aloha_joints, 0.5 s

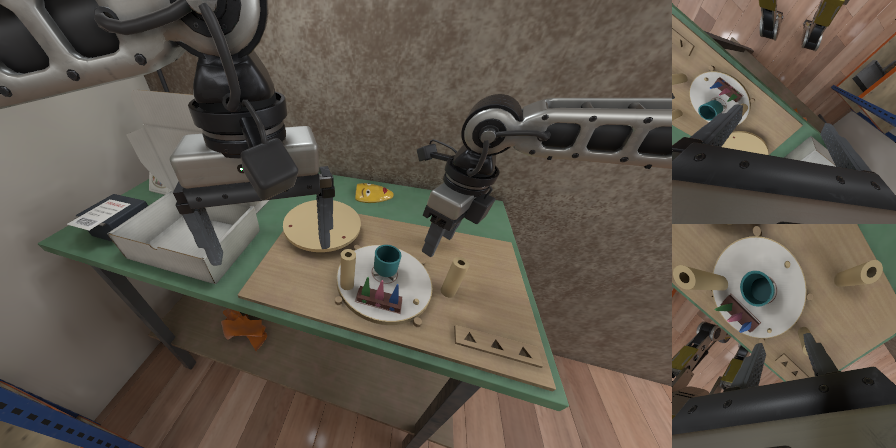R joints 112 63 -113 113 -83 80 18, 412 -271 165, 5 3 -100, 51 -86 0, 54. L joints 105 18 -80 106 -72 100 -89, 341 10 282, 0 0 -100, 0 100 0, 110. Torso joints 401. Base. Camera 123 -18 484, 75 -16 -64, -21 -98 0
[1.836, 0.306, -1.389, 1.848, -1.251, 1.745, -1.548, 1.00, 1.955, 1.092, -1.972, 1.976, -1.450, 1.391, 0.311, 0.49, 0.401, 0.000, 0.000, 0.000]

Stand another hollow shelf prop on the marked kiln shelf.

[1.837, 0.305, -1.389, 1.848, -1.250, 1.745, -1.547, 1.00, 1.942, 1.215, -2.039, 1.949, -1.495, 1.409, 0.165, 0.49, 0.401, 0.000, 0.000, 0.000]
